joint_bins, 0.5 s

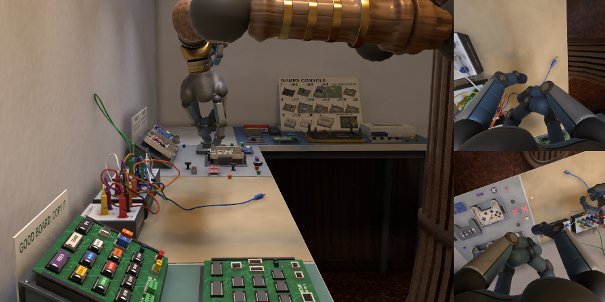R joints 86 105 -73 107 118 -101 1, 519 -498 366, -6 14 -99, 90 43 0, 0, tips 0 21 147, 20 0 179, 0 -25 106, -20 0 179. L joints 6 94 -92 95 103 -82 120, 536 -198 166, -17 -11 -98, -84 -51 20, 0, tips 0 -20 150, 20 0 179, 0 24 107, -20 0 179. Torso joints 303. Base. Camera 581 1174 383, -6 -98 -18, -100 6 0

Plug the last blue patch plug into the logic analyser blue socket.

128 128 128 128 128 128 127 0 128 127 131 128 128 128 128 128 128 128 128 128 170 86 121 165 131 170 150 0 128 128 127 128 128 128 128 128 128 128 128 128 128 128 128 128
